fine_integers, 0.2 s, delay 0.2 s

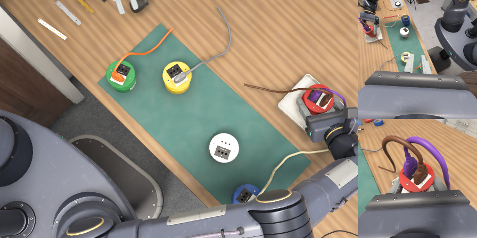R 651 -384 48, 53 63 -56, 77 -64 1, 69. L 471 49 319, -37 -62 -69, -86 51 0, 17. Camera 239 -263 1034, 16 12 -98, 61 -79 0
65107,-38357,4832,-22372,-10590,-11928,6926,47106,4922,31937,11820,-20826,5005,1693

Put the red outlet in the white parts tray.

65227,-39141,3047,-22397,-10409,-11908,5956,47123,4898,31935,11818,-20825,5007,1693
